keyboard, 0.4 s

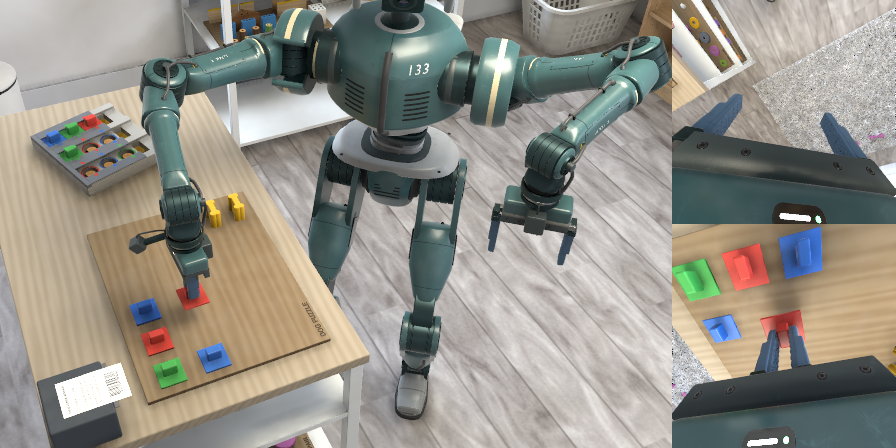R -250 1158 1079, -1 100 0, -45 -1 89, 15. L 358 1006 1041, 0 100 0, 97 0 -26, 110. Base. Camera 2092, 1 67 74, 100 -2 0

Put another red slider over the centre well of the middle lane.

R> a36 r6 w89 i1 q3 x6
